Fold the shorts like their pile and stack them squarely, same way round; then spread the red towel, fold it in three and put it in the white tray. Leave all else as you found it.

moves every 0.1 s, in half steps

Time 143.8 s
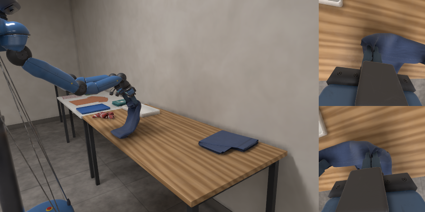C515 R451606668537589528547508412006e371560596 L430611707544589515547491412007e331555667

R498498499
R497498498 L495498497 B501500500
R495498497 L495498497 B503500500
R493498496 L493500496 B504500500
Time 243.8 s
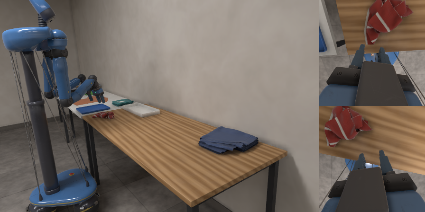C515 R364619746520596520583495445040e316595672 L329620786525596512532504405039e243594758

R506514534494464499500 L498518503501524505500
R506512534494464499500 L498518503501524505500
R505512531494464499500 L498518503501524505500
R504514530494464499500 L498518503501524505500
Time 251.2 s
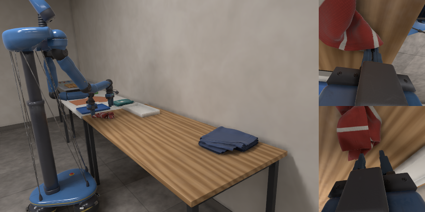C515 R373639794500600500522500598040e339578721 L325664792500600500416500445004e253595761

L499484502
L501478503500500500495
L502474501
L500474500
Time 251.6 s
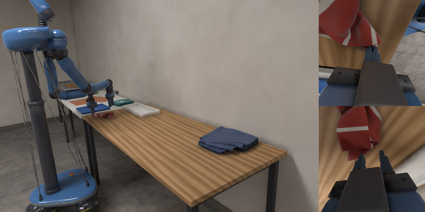C515 R373639794500600500522500598040e339578721 L326660792500600500416500445003e253595761

L500478500
L500484500
L502492501
hold
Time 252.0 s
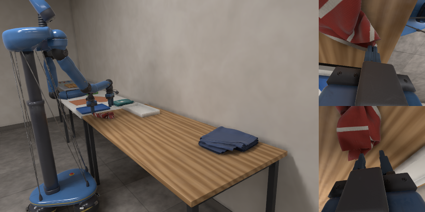C515 R373639794500600500522500598040e339578721 L326657793500600500416500445002e253595761

hold
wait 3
R505496496501502503515 L503492499501500498500
R507492492501502505500 L504482500502500497500
R510490490503504506500 L506474501502500497500
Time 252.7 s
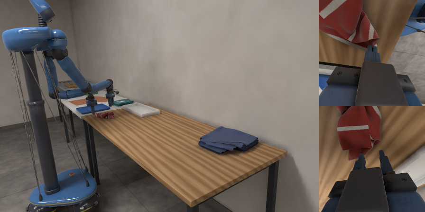C515 R374638793498600501523500597040e340578721 L326655793501600501416501445002e252595761

R514488487503506506500 L508468502503500495500
R518484485504508509500 L511462504504500493500
R520480481505508512500 L514456504506500494500
R524478479504510514500 L520448505507500492500
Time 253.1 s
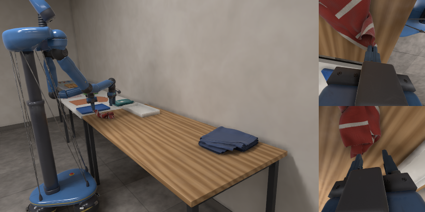C515 R378635790491600504528498596055e343579718 L329646793505600504416507446002e252595760

R526478475504512516500 L524442507505500491500
R527476474506512517500 L526436508506500490500
R530474471506514517500 L530434508507500488500
R530474471506514517500 L534434508510500487500
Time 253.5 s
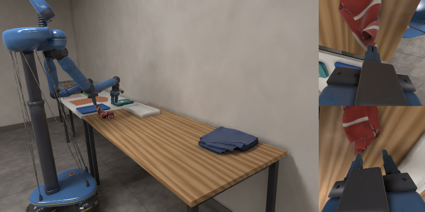C515 R383630785481598509536499593055e348579714 L334634795512599508417514446002e255595762

R528474472506514517500 L539436509510500487500
R528476472508514518500 L542436508508500486500
R528478472508514518500 L545436510508500486500
R528480472509512517500 L545436510510500487500
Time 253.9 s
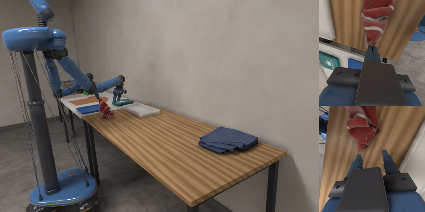C515 R391624778468593518548499588055e354579710 L344618797523596515420528448002e262595764

R529482470512510516500 L543436509510500487500
R529482470513512517500 L543436509508500486500
R527482469512512519500 L541434510508500486500
R527482469511512518500 L538432510509500484500
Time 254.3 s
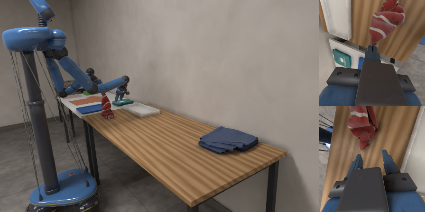C515 R396621772459587529555498584055e359579705 L352606799531593521422538449002e271594767

R528482468512512516500 L539432509513500482500
R527484469512510516500 L537432508513500482500
R524484470512510516500 L537430508511500481500
R523482472513512517500 L536430509511500481500
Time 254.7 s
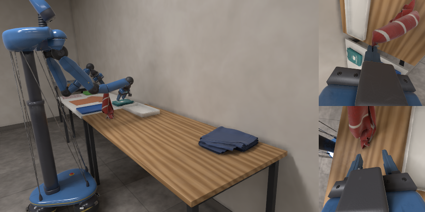C515 R403616764451576541563499578055e363578700 L362588801545584529429554454002e279592768

R521484475513512517500 L534430508512500484500
R519484479512512516500 L533428507512500484500
R516484479512512516500 L530426508513500482500
R514486480514510515500 L527426509511500481500
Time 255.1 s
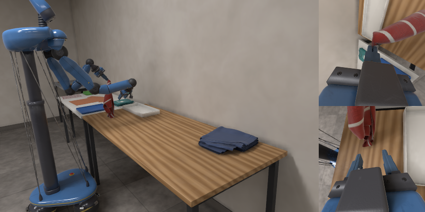C515 R408613759446565553570500571055e366578695 L369572803555575537437566459002e287590770

R513486482517510514500 L526426508510500483500
R512484484517510514500 L524426507511500485500
R510484483515510513500 L522426506511500485500
R508486482516510512500 L520426505509500484500
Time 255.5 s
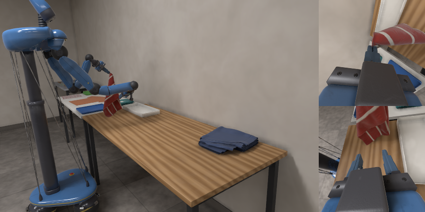C515 R410610755444552565575499566055e368578691 L375556805564565542446576465002e297586771

R507486483516510512500 L518426505508500486500
R506486485515510513500 L516428504510500487500
R505488487515508513500 L514434504509500489500
R503490488513508510500 L511442504506500490500
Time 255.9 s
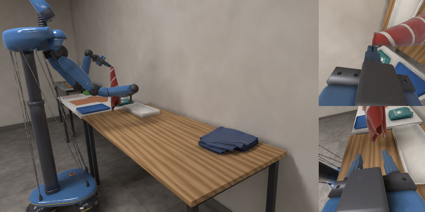C515 R412607751445537574580499560055e368579687 L379540806569555546453583470002e306580772

R501490491511508509500 L510448503506500490500
R501492494509506508500 L508454502505500491500
R500492496508504507500 L506462501504500493500
R499494497506504506500 L503472502504500493500
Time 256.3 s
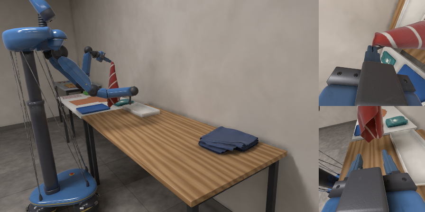C515 R412605750446529579583500556055e366580685 L381530806573549548459587473002e312576773

R499496497505502503500 L502478501
R499498497 L500488500
hold
L499500502501500498500
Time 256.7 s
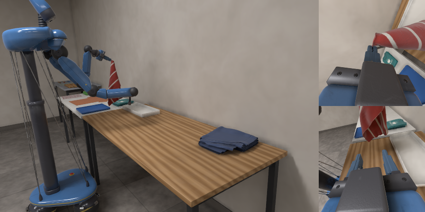C515 R412605749447526581583500555055e366580684 L381527806574548548460588474002e313575773

hold
L498498499
hold
hold
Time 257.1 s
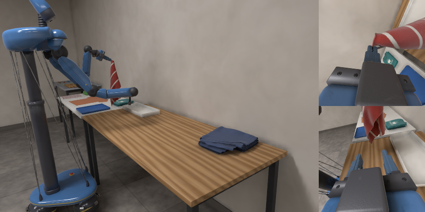C515 R412605749447526581583500555055e366580684 L381527806574547548461588474002e313575773

L500500500
hold
hold
hold
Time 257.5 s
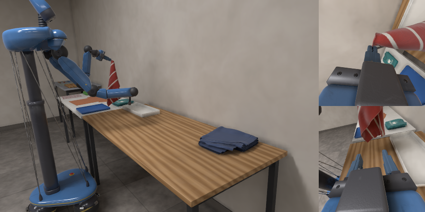C515 R412605749447526581583500555055e366580684 L381527807574547548461588474002e313575773

hold
hold
hold
hold
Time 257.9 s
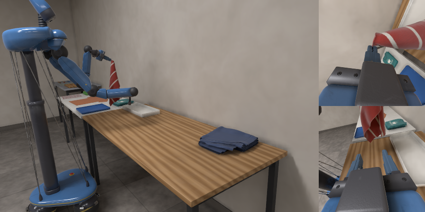C515 R412605749447526581583500555055e366580684 L381527807574547548461588474002e313575773

hold
hold
hold
hold
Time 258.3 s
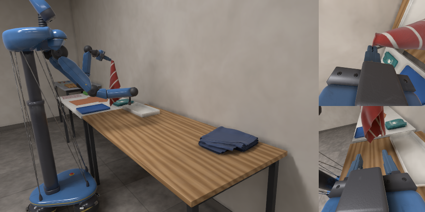C515 R412605749447526581583500555055e366580684 L381527807574547548461588474002e313575773

hold
hold
hold
hold
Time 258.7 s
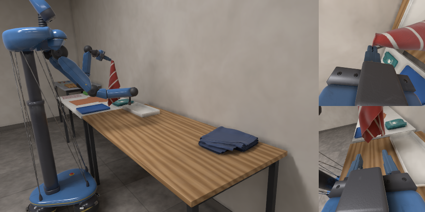C515 R412605749447526581583500555055e366580684 L381527807574547548461588474002e313575773

hold
hold
hold
hold
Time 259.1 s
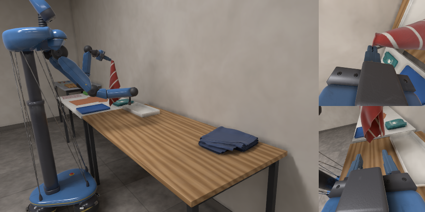C515 R412605749447526581583500555055e366580684 L381527807574547548461588474002e313575773

hold
hold
hold
hold
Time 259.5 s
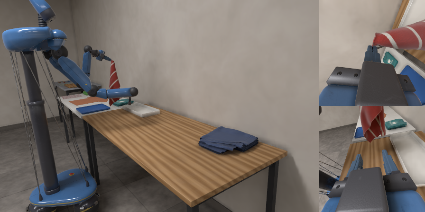C515 R412605749447526581583500555055e366580684 L381527807574547548461588474002e313575773

hold
hold
hold
hold
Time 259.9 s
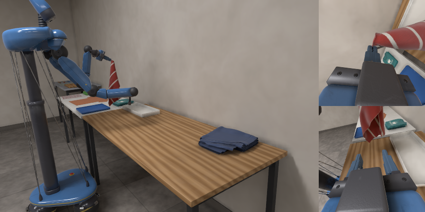C515 R412605749447526581583500555055e366580684 L381527807574547548461588474002e313575773

hold
hold
hold
hold
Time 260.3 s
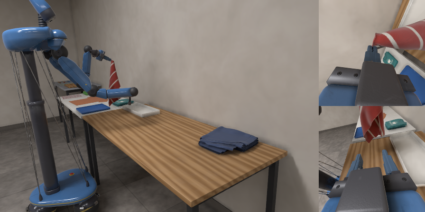C515 R412605749447526581583500555055e366580684 L381527807574547548461588474002e313575773

hold
hold
hold
hold
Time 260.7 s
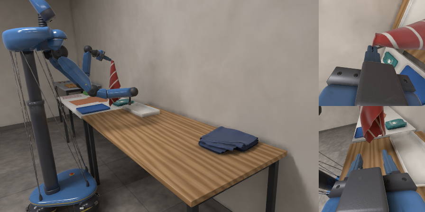C515 R412605749447526581583500555055e366580684 L381527807574547548461588474002e313575773

hold
hold
hold
hold
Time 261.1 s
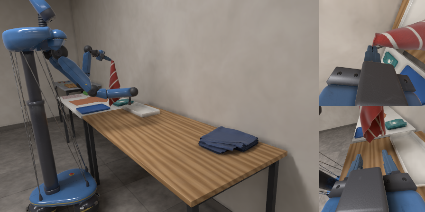C515 R412605749447526581583500555055e366580684 L381527807574547548461588474002e313575773

hold
hold
hold
hold
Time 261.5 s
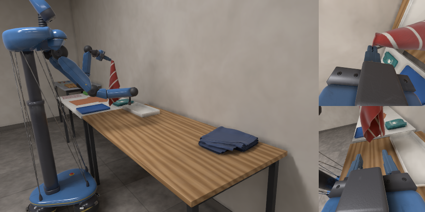C515 R412605749447526581583500555055e366580684 L381527807574547548461588474002e313575773

hold
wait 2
L498500499500504500500
L498500499500508500500
R499498502 L498502499501512498500
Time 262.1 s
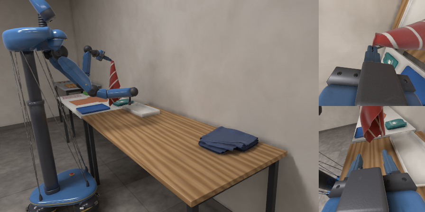C515 R412605749447526581583500555055e366580684 L381527806575547546460588475002e312575774

L497502501501516498500
R497496501 L497502501501520498500
L497504501501522498500
R499498502 L498504499501526498500
